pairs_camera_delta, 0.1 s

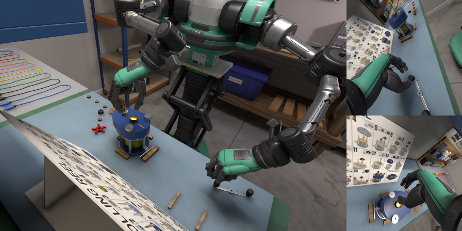R -130 -26 511, -15 79 60, -95 5 -31, 30, tips 15 24 124, 24 69 125, 6 69 126, -10 40 64, -21 39 59. L 145 180 529, -15 78 61, 96 26 -10, 31, tips 15 -24 124, 24 -70 126, 6 -70 125, -10 -40 66, -22 -39 59. Base. Camera 525, 12 -79 -60

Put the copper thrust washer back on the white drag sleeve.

R: position x=+0 y=-9 z=+0 rotation rx=+0.8 ry=-4.7 rz=-3.6 grip=+1 thumb thumb_x=+0 thumb_y=+0 thumb_z=+0 index index_x=+0 index_y=+0 index_z=+0 middle middle_x=+0 middle_y=+0 middle_z=+0 ring ring_x=+0 ring_y=+0 ring_z=+2 little little_x=+0 little_y=+0 little_z=+0 | L: position x=+0 y=+0 z=+0 grip=+1 thumb thumb_x=+0 thumb_y=+0 thumb_z=+0 index index_x=+0 index_y=+0 index_z=+0 middle middle_x=+0 middle_y=+0 middle_z=+0 ring ring_x=+0 ring_y=+0 ring_z=+0 little little_x=+0 little_y=+0 little_z=+0 | base forward=+0 left=+0 turn_left=+0.0
